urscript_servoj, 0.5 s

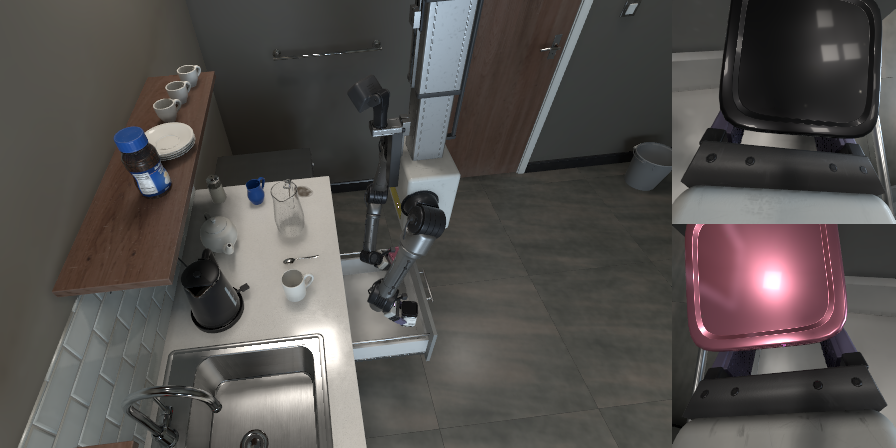R joints 8 15 -84 54 55 -76 -144, 38 -152 391, -72 -18 -67, -25 97 0, 73. L joints 25 12 -123 55 86 -59 -139, 44 165 390, -71 20 -67, 27 96 0, 73. Torso joints 278. Base. Camera 394 1080 2120, -4 -67 -74, -99 11 -5
servoj([0.1446, 0.2616, -1.4600, 0.9506, 0.9676, -1.3249, -2.5204]) # right
rq_move(57) # right
servoj([0.4358, 0.2134, -2.1418, 0.9533, 1.5067, -1.0257, -2.4323]) # left
rq_move(57) # left
set_torso([0.278])
set_base([0.000, 0.000, 0.0000])

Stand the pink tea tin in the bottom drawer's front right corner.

servoj([0.1473, 0.2831, -1.4646, 1.0028, 0.9686, -1.3439, -2.4940]) # right
rq_move(84) # right
servoj([0.4542, 0.2320, -2.1490, 1.0090, 1.4955, -1.0285, -2.3973]) # left
rq_move(83) # left
set_torso([0.227])
